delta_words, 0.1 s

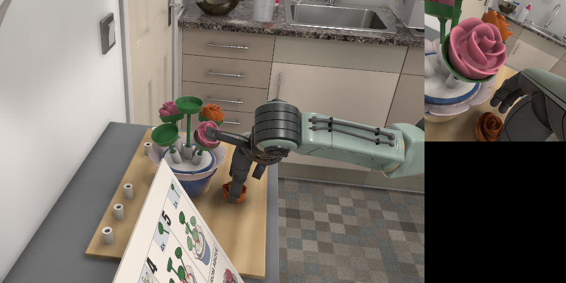R 78 553 731, -20 98 6, 19 -2 98, 64, tips 19 15 149, 31 98 150, 8 98 150, -13 48 80. Camera 603, 3 52 85, 100 -5 0

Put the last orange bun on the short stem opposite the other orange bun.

R down 8 tipaway 0 close 8t500504500i500495500m500494500r500500500
